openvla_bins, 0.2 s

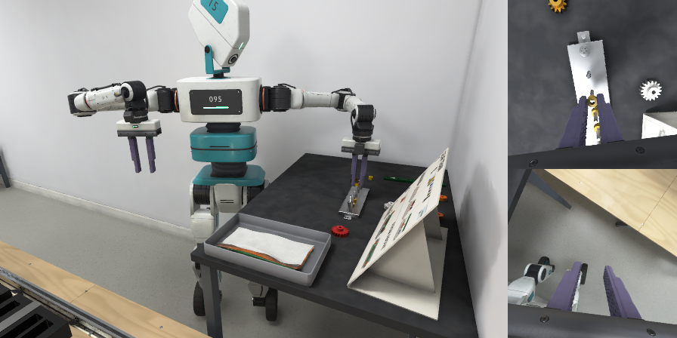R -370 -1 1049, 2 94 35, -100 -1 8, 40. L 390 50 1155, 3 94 35, 89 14 -44, 16. Base. Camera 538, -3 -94 -35

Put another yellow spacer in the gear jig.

128 128 128 128 128 128 79 128 131 129 128 128 128 1 128 128 128
